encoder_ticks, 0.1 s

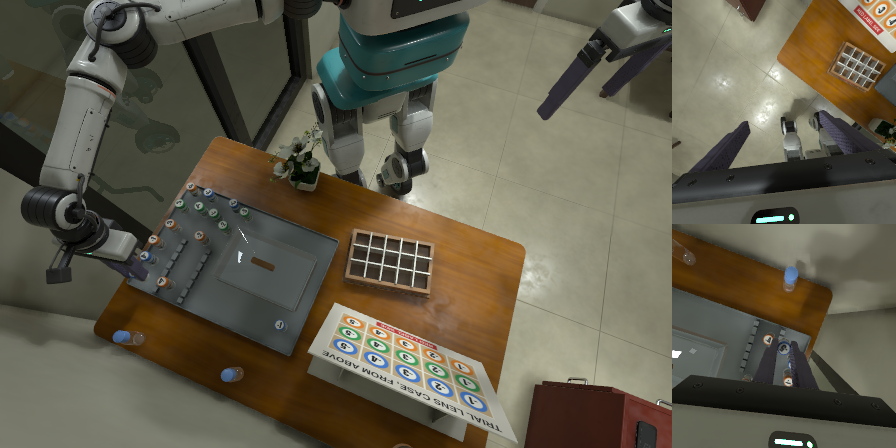R joints 65 92 -82 59 -80 68 -1, 324 -750 112, 12 -8 -99, -55 -84 0, 22. L joints 106 32 -74 97 -72 112 -109, 420 133 379, 0 0 -100, 0 -100 0, 128. Torso joints 366. Base. Camera 652 -419 852, -34 15 -93, 38 93 1
2791,3092,1112,2721,1135,2816,2042,22,3254,2410,1206,3155,1227,3320,808,128,366,0,0,2048

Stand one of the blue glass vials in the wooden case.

2807,3127,1150,2854,1079,2858,2151,10,3254,2410,1206,3155,1227,3320,808,128,366,0,0,2048
